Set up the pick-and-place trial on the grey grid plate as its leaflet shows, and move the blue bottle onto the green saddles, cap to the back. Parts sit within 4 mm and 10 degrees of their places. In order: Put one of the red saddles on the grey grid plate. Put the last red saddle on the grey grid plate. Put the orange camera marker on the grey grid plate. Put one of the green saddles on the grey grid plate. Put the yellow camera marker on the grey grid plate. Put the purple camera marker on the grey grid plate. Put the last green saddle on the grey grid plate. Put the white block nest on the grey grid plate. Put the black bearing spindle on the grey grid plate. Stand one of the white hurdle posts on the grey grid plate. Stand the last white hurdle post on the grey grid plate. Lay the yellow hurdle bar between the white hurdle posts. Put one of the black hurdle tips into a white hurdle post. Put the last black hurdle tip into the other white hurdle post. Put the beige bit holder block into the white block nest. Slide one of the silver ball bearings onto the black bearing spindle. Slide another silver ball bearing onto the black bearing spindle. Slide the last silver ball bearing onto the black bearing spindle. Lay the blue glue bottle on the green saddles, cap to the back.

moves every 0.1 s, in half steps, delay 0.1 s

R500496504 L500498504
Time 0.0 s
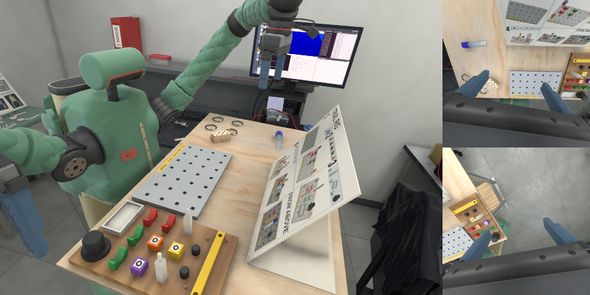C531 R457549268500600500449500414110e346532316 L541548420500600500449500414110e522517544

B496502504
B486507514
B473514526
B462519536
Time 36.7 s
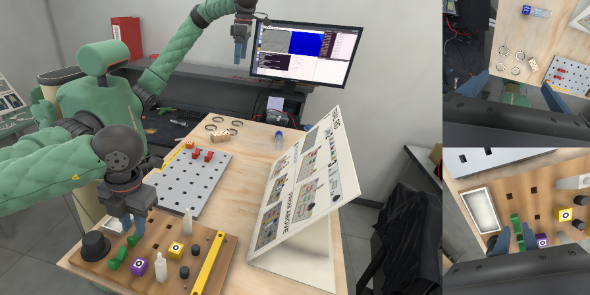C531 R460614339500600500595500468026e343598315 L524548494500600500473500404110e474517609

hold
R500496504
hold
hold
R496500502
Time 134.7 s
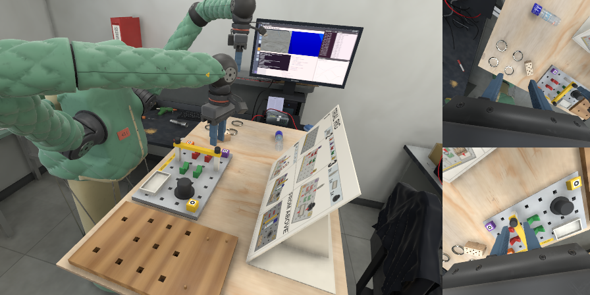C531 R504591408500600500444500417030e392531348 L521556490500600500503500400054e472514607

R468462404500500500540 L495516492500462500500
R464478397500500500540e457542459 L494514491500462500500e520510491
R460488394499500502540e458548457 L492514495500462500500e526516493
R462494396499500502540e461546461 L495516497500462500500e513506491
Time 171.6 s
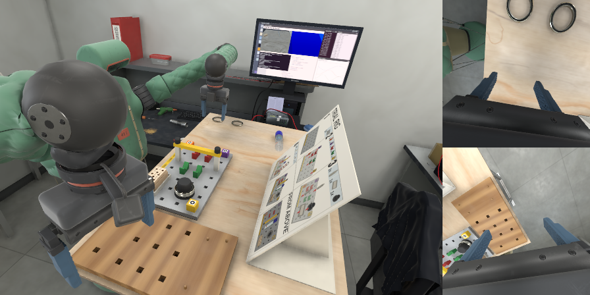C531 R469579303500600500445500417110e349559327 L501607488500600500595500467078e511561610

L517516608e471544595
L515518607e467546593
L515522599e467548586
L512526578e473542568
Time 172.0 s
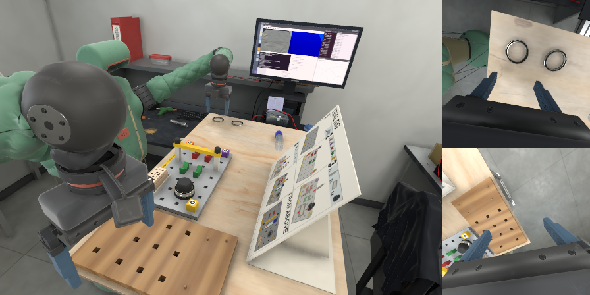C531 R469579303500600500445500417110e349559327 L505611510500600500595500467078e503571633

L507528556e482534543
L502520527e495520518
L500510507
hold
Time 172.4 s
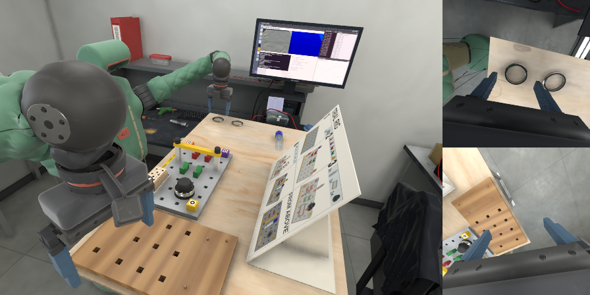C531 R469579303500600500445500417110e349559327 L507617520500600500594500467078e498578644

hold
hold
L498504506
L497512505498498499500
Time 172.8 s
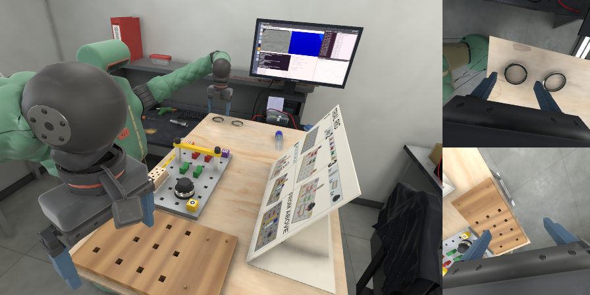C531 R469579303500600500445500417110e349559327 L507617520500600500594500467078e498578645

L498526503
L499536502
L499530502
L498518503
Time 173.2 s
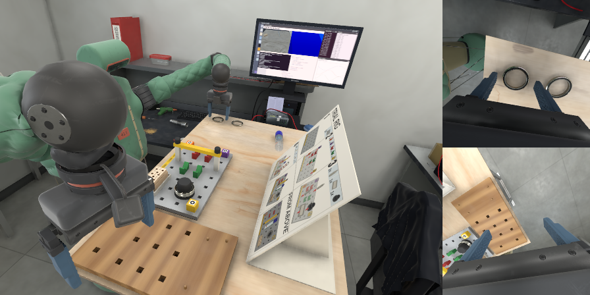C531 R469579303500600500445500417110e349559327 L507623520500600500595500468078e499580645

L498506503
L498500503
L498498503499500502468
hold
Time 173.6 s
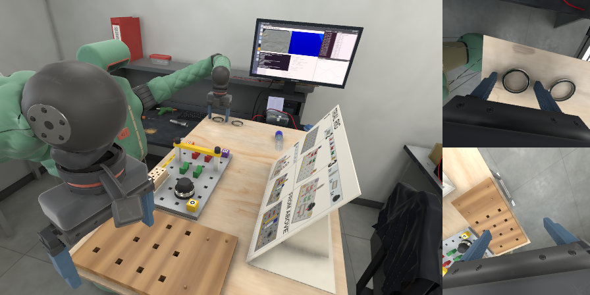C531 R469579303500600500445500417110e349559327 L506625520500600500595500468078e499582646

L499498502
hold
hold
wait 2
L498494503
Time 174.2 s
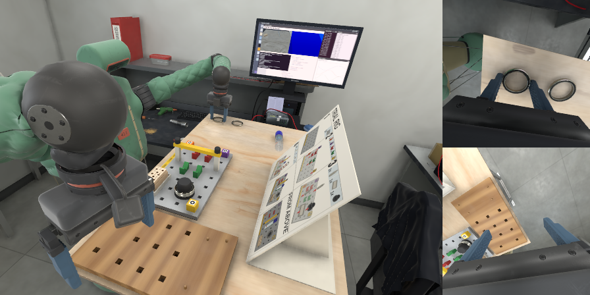C531 R469579303500600500445500417110e349559327 L507625520499600499595500468057e499582646

L499486502
L496470491e506480483
L493456477
L488452448
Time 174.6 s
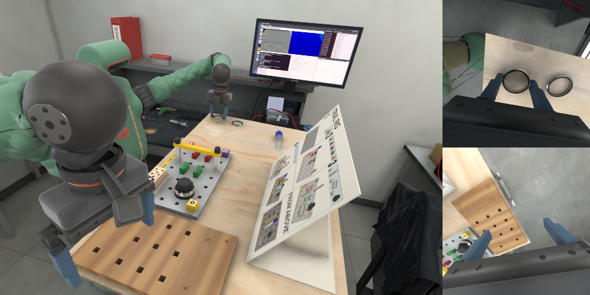C531 R469579303500600500445500417110e349559327 L506621518499600499595500468057e499580645

L485456422
L483464404e545452398
L481472398e541452394
L480476397e539458390
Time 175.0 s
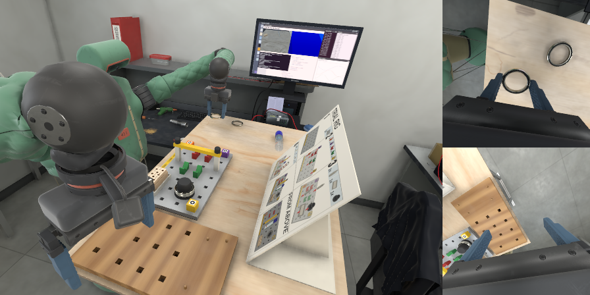C531 R469579303500600500445500417110e349559327 L503613500499600500595501468057e506570629

L479478399498500499500e535466388
L480478400e531470387
L482478401e526472388
L481478398e520474385
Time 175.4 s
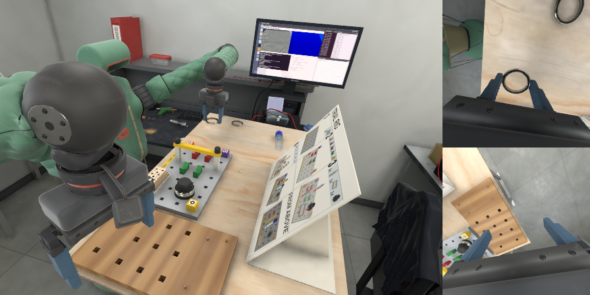C531 R469579303500600500445500417110e349559327 L499608478500600500595500468057e513561606

L480478397e516476385
L480478397e513482383
L480478400e506482386
L480478397e501484382
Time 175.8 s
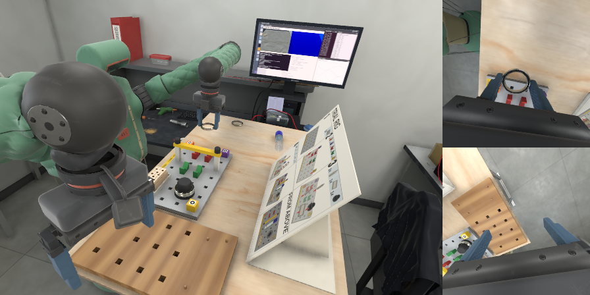C531 R469579303500600500445500417110e349559327 L496604454500600500595500468057e515555583

L480478397e497486385
L481478398e494490385
L480478400e490492385
L481478398e485494384
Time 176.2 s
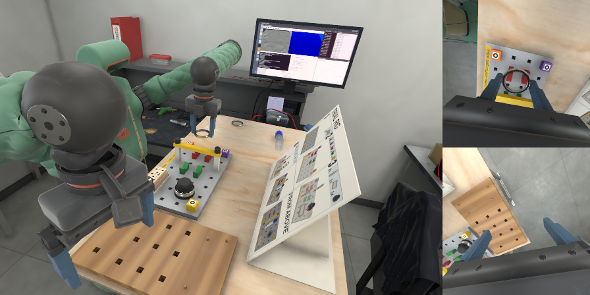C531 R469579303500600500445500417110e349559327 L492600431499600500595500468057e514550559

L481478398e480498386
L481478398e475500385
L481480398
L480484397
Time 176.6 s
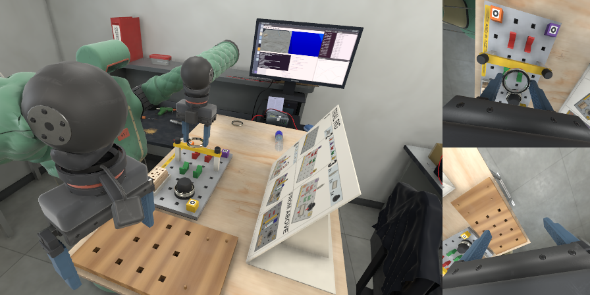C531 R469579303500600500445500417110e349558327 L487595405499600500595501468057e508548531

L481494398
L482516408
L485538419
L490552451
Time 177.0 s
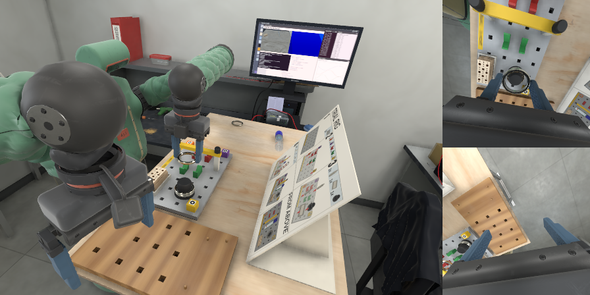C531 R469579303500600500445500417110e349558327 L484598386500600500595500468057e503550515

L496556481e500530462
L498538499
L498516503
L498504503
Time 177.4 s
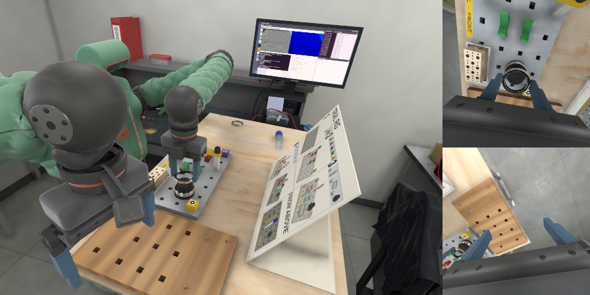C531 R469579303500600500445500417110e349558327 L483608381500600499595500468057e502554508

hold
hold
hold
L500500504
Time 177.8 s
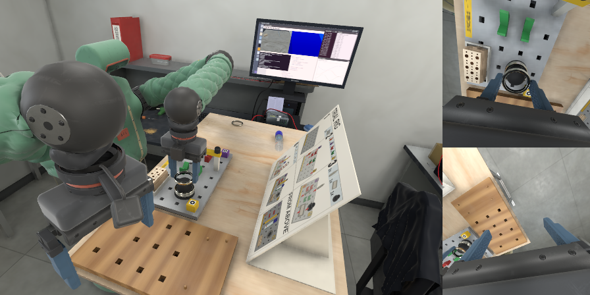C531 R469579303500600500445500417110e349558327 L483608381500600499595500468057e502554508

L498504506501502498500
L497510505
L496516502
L499520502
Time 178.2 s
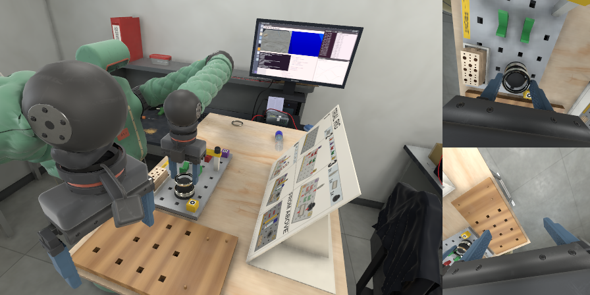C531 R469579303500600500445500417110e349558327 L483610381500600500594500467057e503555507

L501518503
L500518504
L498516503
L498508503
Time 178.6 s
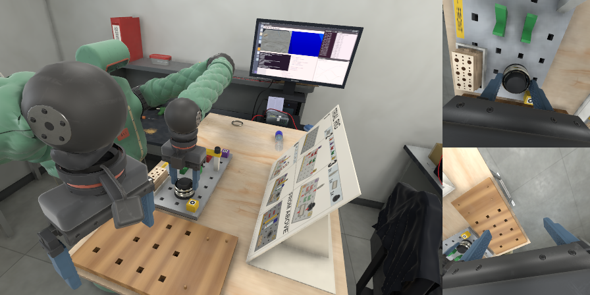C531 R469579303500600500445500417110e349558327 L483616381500600500595500467057e504557507

hold
hold
L498500503500500500511
hold
hold
